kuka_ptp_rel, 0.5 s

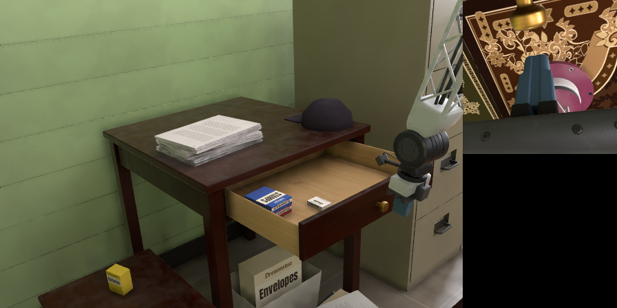R joints -43 6 38 116 3 8 -4, 455 413 53, 14 14 -98, 70 -71 0, 0. Camera -573 668 607, 92 16 -35, 14 -99 -8

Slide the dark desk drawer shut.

PTP_REL {A1 -0.06, A2 0.86, A3 -0.14, A4 -1.21, A5 0.02, A6 -0.02, A7 0.03}
GRIP(0.5)
